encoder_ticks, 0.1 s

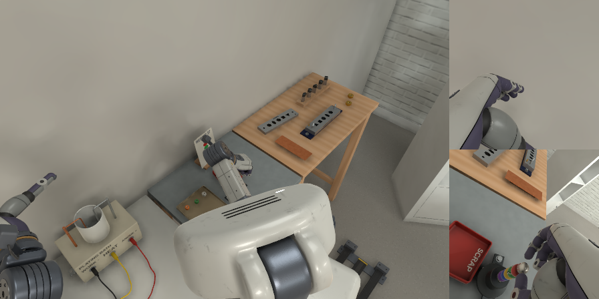R joints 14 13 28 94 -33 -105 74, 405 -559 114, 1 0 -100, -41 -91 0, 12, tips 17 28 106, 17 67 108, 6 44 74, -10 40 66, -21 39 60. L joints 55 22 -33 129 12 -71 119, 556 24 621, 51 -86 -3, -85 -50 -16, 96, tips 15 12 123, 21 -106 124, 4 -106 125, -13 -107 122, -28 -104 102. Torso joints 900. Base. Camera 22 145 1098, 37 -58 -73, -85 -53 0
2205,2197,2367,3120,1673,855,2884,12,17,28,106,17,67,108,6,44,74,-10,40,66,-21,39,60,2668,2299,1672,3518,2189,1238,3397,96,15,12,123,21,-106,124,4,-106,125,-13,-107,122,-28,-104,102,900,0,0,2048

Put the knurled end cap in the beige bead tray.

2337,2175,2423,2969,1542,744,3102,12,17,27,106,18,66,108,6,44,73,-10,41,66,-21,39,60,2668,2299,1673,3518,2189,1239,3397,96,15,12,123,21,-106,124,4,-106,125,-13,-107,122,-28,-104,102,900,0,0,2048
